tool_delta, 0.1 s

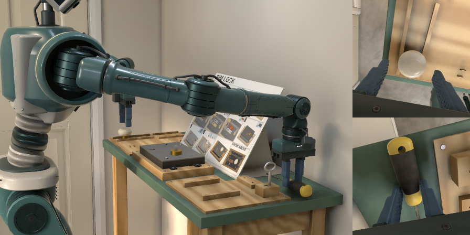R 319 457 1401, 0 100 1, -92 1 -40, 29. L -190 409 1967, 0 100 0, 38 0 -93, 70. Base. Camera 477, 0 20 98, 100 0 0

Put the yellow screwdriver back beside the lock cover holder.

R500500499500500500484 L500500500500500500500 B500500500
